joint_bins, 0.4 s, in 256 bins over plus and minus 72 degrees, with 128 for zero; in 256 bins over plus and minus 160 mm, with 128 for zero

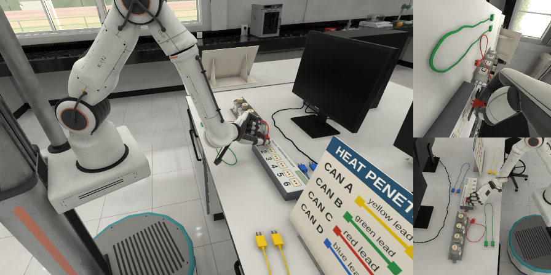R joints 32 34 127 -38 -67 -39, 652 -179 76, 82 -36 -45, 39 92 -2, 7, tips 22 48 177, 22 88 179, 9 64 89, -14 61 79, -31 60 72. Torso joints 533. Camera 75 -687 590, 42 71 -56, 85 -53 -4

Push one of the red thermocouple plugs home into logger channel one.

128 129 128 128 128 128 0 128 128 128 128 128 128 128 128 128 128 128 128 128 128 128 128
